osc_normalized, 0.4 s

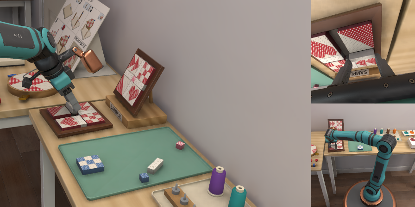R 281 522 46, 43 20 -88, -43 90 -1, 56. Camera 366 -694 635, 13 90 -43, 99 -10 9

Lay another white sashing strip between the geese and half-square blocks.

[-0.026, 0.003, -0.057, 0.108, -0.212, -0.004, 0.05]
